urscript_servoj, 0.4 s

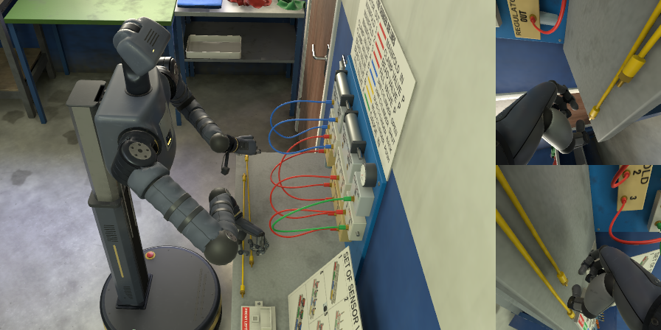R joints 64 35 -115 121 12 -110 79, 403 -225 855, 5 -67 -74, 100 7 0, 10, tips 17 29 106, 17 65 108, 6 44 74, -10 40 66, -21 39 60. L joints 5 40 -51 127 -26 -107 38, 363 286 857, -5 67 -74, -100 -8 0, 10, tips 18 -29 106, 17 -65 108, 6 -43 74, -9 -41 66, -22 -40 60. Torso joints 758. Base. Camera 407 -1213 2197, -2 73 -68, 100 4 1
servoj([1.1176, 0.6105, -2.0116, 2.1103, 0.2134, -1.9247, 1.3872]) # right
rq_move(228) # right
set_thumb([0.017, 0.029, 0.106]) # right
set_index([0.017, 0.065, 0.108]) # right
set_middle([0.006, 0.044, 0.074]) # right
set_ring([-0.010, 0.040, 0.066]) # right
set_little([-0.021, 0.039, 0.060]) # right
servoj([0.0846, 0.6911, -0.8903, 2.2137, -0.4550, -1.8610, 0.6714]) # left
rq_move(228) # left
set_thumb([0.018, -0.029, 0.106]) # left
set_index([0.017, -0.065, 0.108]) # left
set_middle([0.006, -0.043, 0.074]) # left
set_ring([-0.009, -0.041, 0.066]) # left
set_little([-0.022, -0.040, 0.060]) # left
set_torso([0.758])
set_base([0.000, 0.000, 0.0000])

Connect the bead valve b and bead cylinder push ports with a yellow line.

servoj([1.0965, 0.6052, -2.0209, 2.0832, 0.1877, -1.9076, 1.4006]) # right
rq_move(226) # right
set_middle([0.006, 0.044, 0.075]) # right
set_ring([-0.010, 0.040, 0.065]) # right
set_little([-0.022, 0.039, 0.059]) # right
servoj([0.0799, 0.6878, -0.8927, 2.1917, -0.4591, -1.8424, 0.6823]) # left
set_middle([0.006, -0.043, 0.073]) # left
set_ring([-0.010, -0.040, 0.065]) # left
set_base([0.000, 0.000, -0.0001])
